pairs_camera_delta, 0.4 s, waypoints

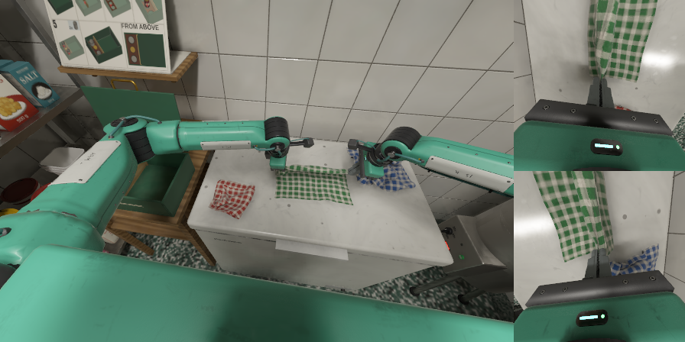R 348 1 695, -14 35 93, 14 -92 37, 2. L 91 -21 709, 19 38 90, -15 92 -36, 2. Base. Head 9 52. Camera 654, 0 -62 -79

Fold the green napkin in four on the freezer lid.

R: position x=+5 y=+41 z=+12 rotation rx=+3.0 ry=+0.6 rz=-0.5 grip=+1 | L: position x=+1 y=+43 z=+10 rotation rx=+2.8 ry=+0.5 rz=-0.2 grip=+1 | base forward=+0 left=+0 turn_left=+0.0
